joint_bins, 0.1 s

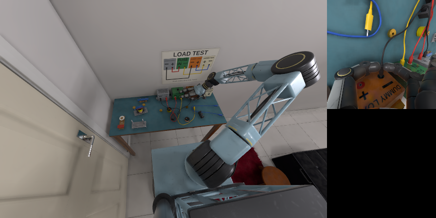R joints 61 62 46 103 -14 42 -106, 650 -156 829, 4 55 -83, 1 83 55, 5, tips 0 -15 156, 30 125 156, 0 13 160, -30 122 159. Torso joints 520. Camera 11 194 1665, 55 -8 -83, -15 -99 0

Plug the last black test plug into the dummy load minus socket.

128 128 128 128 128 128 128 0 128 128 128 128 128 127 128 128 128 128 127 129 128
